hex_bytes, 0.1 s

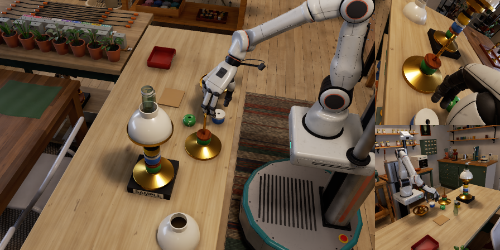R 153 975 1075, 0 100 0, -73 0 -68, 68, tips 21 22 177, 34 111 178, 9 111 178, -14 57 93, -30 55 84. Base. Camera 1052, 1 71 71, 100 -2 0

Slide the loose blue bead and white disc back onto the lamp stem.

80780582E80080080081D8058178008007F38008007F3800800800800800800800800800800
